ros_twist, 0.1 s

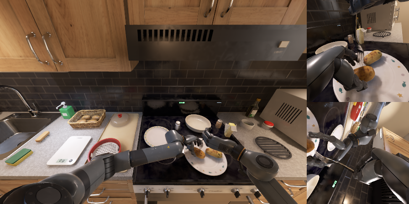R 622 -68 209, 91 35 -19, -35 94 8, 0, tips 17 41 123, 24 55 124, 6 53 124, -13 51 121. L 627 -44 53, 1 -53 -85, -93 30 -20, 61, tips 17 -9 124, 27 -86 125, 6 -86 125, -16 -87 121. Base. Camera 133 38 641, 79 36 -50, 41 -91 0

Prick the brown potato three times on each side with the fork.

right_twist: {linear: {x: 0.000, y: 0.000, z: 0.000}, angular: {x: 0.00, y: 0.00, z: 0.00}}
right_gripper: {position: 0.000}
right_thumb: {thumb_x: 0.000, thumb_y: 0.000, thumb_z: 0.000}
right_index: {index_x: 0.000, index_y: 0.000, index_z: 0.000}
right_middle: {middle_x: 0.000, middle_y: 0.000, middle_z: 0.000}
right_ring: {ring_x: 0.000, ring_y: 0.000, ring_z: 0.000}
left_twist: {linear: {x: -0.006, y: -0.011, z: -0.040}, angular: {x: 0.00, y: 0.00, z: 0.00}}
left_gripper: {position: 0.064}
left_thumb: {thumb_x: 0.000, thumb_y: 0.000, thumb_z: 0.000}
left_index: {index_x: 0.000, index_y: 0.000, index_z: 0.000}
left_middle: {middle_x: 0.000, middle_y: 0.000, middle_z: 0.000}
left_ring: {ring_x: 0.000, ring_y: 0.000, ring_z: 0.000}
cmd_vel: {linear: {x: 0.000, y: 0.000}, angular: {z: 0.00}}
